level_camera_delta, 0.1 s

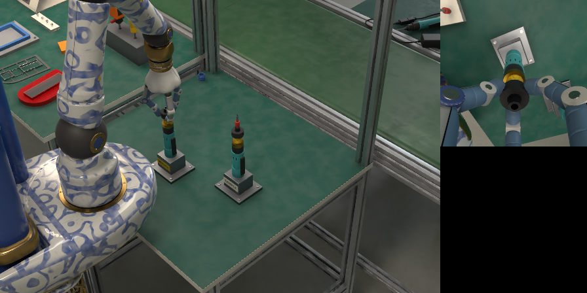R -177 1144 1456, 0 100 0, 99 0 -15, 24, tips 0 -19 146, 18 11 146, -18 9 146. Base. Camera 2097, -2 66 75, 100 3 0

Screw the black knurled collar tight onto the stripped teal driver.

R501499502501549501485t500525485i468482477m533484476 B500500500
